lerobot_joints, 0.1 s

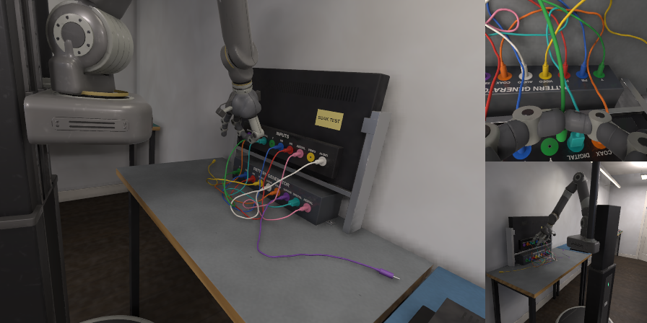R joints 26 20 41 138 -24 5 -73, 497 148 213, 33 26 -91, -27 95 18, 0, tips 0 -12 158, 30 94 177, 0 6 162, -30 94 176. Torso joints 851. Base. Camera 93 -637 391, 43 85 -28, 90 -42 11
{"j1.pos": 25.7, "j2.pos": 20.5, "j3.pos": 40.8, "j4.pos": 137.6, "j5.pos": -23.7, "j6.pos": 5.3, "j7.pos": -72.7, "grip.pos": 0, "thumb_x.pos": 0.0, "thumb_y.pos": -12.2, "thumb_z.pos": 158.5, "index_x.pos": 30.3, "index_y.pos": 94.2, "index_z.pos": 176.6, "middle_x.pos": 0.0, "middle_y.pos": 5.9, "middle_z.pos": 161.6, "ring_x.pos": -30.3, "ring_y.pos": 94.1, "ring_z.pos": 176.4, "t1.pos": 850.7, "forward.pos": 0.0, "left.pos": 0.0, "turn_left.pos": 0.0}

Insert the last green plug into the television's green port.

{"j1.pos": 18.2, "j2.pos": 22.0, "j3.pos": 32.2, "j4.pos": 136.0, "j5.pos": -23.7, "j6.pos": 2.7, "j7.pos": -69.6, "grip.pos": 0, "thumb_x.pos": 0.0, "thumb_y.pos": 9.8, "thumb_z.pos": 141.5, "index_x.pos": 30.3, "index_y.pos": 94.1, "index_z.pos": 176.6, "middle_x.pos": 0.0, "middle_y.pos": -29.0, "middle_z.pos": 131.6, "ring_x.pos": -30.3, "ring_y.pos": 95.1, "ring_z.pos": 176.5, "t1.pos": 850.6, "forward.pos": 0.0, "left.pos": 0.0, "turn_left.pos": 0.0}
